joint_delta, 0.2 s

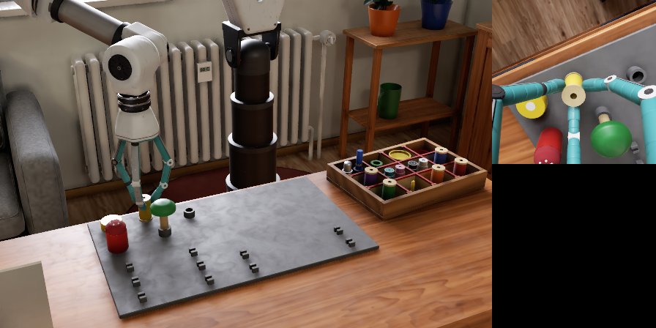R joints 64 92 -88 127 74 -70 8, 373 -479 892, 0 0 -100, 87 50 0, 23, tips 0 -18 199, 15 9 199, -15 9 199. Torso joints 439. Base. Camera 1405 -830 1534, -77 44 -46, 50 87 -1

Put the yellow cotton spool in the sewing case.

R504503504504505494498485t500511497i486492495m514491494 B500500500
